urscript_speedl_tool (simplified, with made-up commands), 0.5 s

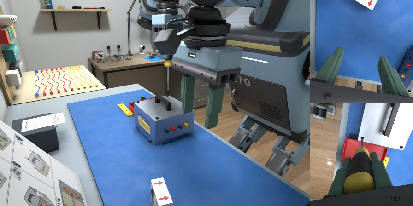R 44 116 671, 3 100 -1, -58 1 -82, 29. L 78 162 322, 0 100 1, -48 -1 88, 55. Base. Camera 365, 0 40 92, 100 1 0

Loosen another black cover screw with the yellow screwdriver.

right: speedl(in_tool([0.000, 0.002, 0.001, -0.06, 0.02, 2.23]), a=5)
right: rq_move(255)
left: speedl(in_tool([0.000, 0.000, 0.000, 0.00, 0.00, 0.00]), a=5)
left: rq_move(127)
set_base([0.000, 0.000, 0.000])
